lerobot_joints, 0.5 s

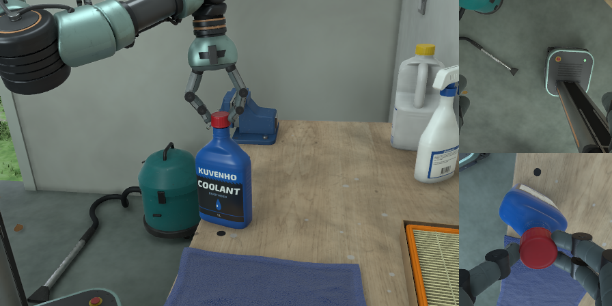R joints 8 73 109 -109 104 -142, 420 -496 238, 1 -10 -100, 94 -35 5, 27, tips 0 -22 144, 12 23 146, -12 23 146. L joints 13 121 139 -59 77 -49, 314 326 367, 0 0 -100, 0 -100 0, 126, tips 0 75 145, 12 -74 147, -12 -74 147. Torso joints 824. Camera 115 -1239 527, 36 83 -42, 91 -42 -4
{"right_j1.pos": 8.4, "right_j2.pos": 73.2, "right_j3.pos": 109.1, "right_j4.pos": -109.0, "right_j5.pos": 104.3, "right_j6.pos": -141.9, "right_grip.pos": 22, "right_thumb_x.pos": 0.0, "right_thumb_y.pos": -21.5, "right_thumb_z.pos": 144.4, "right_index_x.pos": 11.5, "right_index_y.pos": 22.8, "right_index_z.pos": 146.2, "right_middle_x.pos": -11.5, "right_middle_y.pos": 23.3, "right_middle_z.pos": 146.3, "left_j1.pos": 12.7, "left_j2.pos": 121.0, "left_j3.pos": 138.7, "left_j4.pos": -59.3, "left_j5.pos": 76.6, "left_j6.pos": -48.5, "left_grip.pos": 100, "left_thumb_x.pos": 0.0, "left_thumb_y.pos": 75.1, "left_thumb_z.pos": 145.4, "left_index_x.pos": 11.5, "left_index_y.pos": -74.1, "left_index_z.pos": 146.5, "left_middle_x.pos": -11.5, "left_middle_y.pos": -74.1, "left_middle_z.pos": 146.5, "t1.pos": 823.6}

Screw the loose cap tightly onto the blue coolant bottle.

{"right_j1.pos": 7.3, "right_j2.pos": 72.6, "right_j3.pos": 109.1, "right_j4.pos": -109.9, "right_j5.pos": 103.5, "right_j6.pos": -141.9, "right_grip.pos": 10, "right_thumb_x.pos": 0.0, "right_thumb_y.pos": 9.6, "right_thumb_z.pos": 129.3, "right_index_x.pos": 11.5, "right_index_y.pos": -4.5, "right_index_z.pos": 134.9, "right_middle_x.pos": -11.5, "right_middle_y.pos": -4.5, "right_middle_z.pos": 134.5, "left_j1.pos": 12.8, "left_j2.pos": 120.9, "left_j3.pos": 138.7, "left_j4.pos": -59.3, "left_j5.pos": 76.7, "left_j6.pos": -48.5, "left_grip.pos": 100, "left_thumb_x.pos": 0.0, "left_thumb_y.pos": 75.1, "left_thumb_z.pos": 145.4, "left_index_x.pos": 11.5, "left_index_y.pos": -74.1, "left_index_z.pos": 146.5, "left_middle_x.pos": -11.5, "left_middle_y.pos": -74.1, "left_middle_z.pos": 146.5, "t1.pos": 823.6}
